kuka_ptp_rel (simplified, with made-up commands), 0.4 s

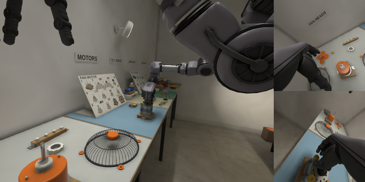R joints 18 42 67 76 -88 -87, 445 -497 114, -1 0 -100, 32 95 0, 24, tips 15 27 125, 22 67 125, 5 66 125, -11 40 66, -27 38 59. L joints 40 -20 98 -20 -101 -3, 602 157 394, 0 0 -100, -100 0 0, 96, tips 15 12 123, 26 -105 124, 5 -106 125, -16 -106 122, -40 -102 103. Torso joints 605. Base. Camera 406 342 360, 15 -97 -20, -99 -16 5

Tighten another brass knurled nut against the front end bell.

R: PTP_REL {A1 2.87, A2 4.27, A3 0.22, A4 2.36, A5 1.18, A6 8.43}
R: GRIP(24.2)
L: PTP_REL {A1 0.02, A2 0.05, A3 0.00, A4 0.03, A5 -0.03, A6 -0.01}
